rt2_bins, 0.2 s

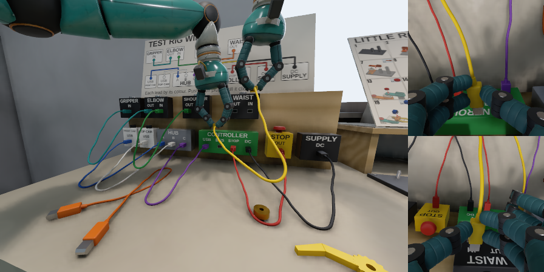R 537 -125 238, 12 6 -99, 8 100 7, 8, tips 0 -12 144, 12 12 146, -12 14 146. L 563 -30 145, 8 -12 -99, 43 90 -7, 8, tips 0 12 144, 12 -12 146, -12 -13 147. Base. Head 0 9. Camera 188 0 167, 99 0 -16, 0 -100 0

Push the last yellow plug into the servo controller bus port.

0 136 128 108 128 128 128 255 128 128 128 128 128 128 128 128 128 137 124 96 128 128 128 255 128 126 126 128 130 127 128 129 127 128 128 128 128 128
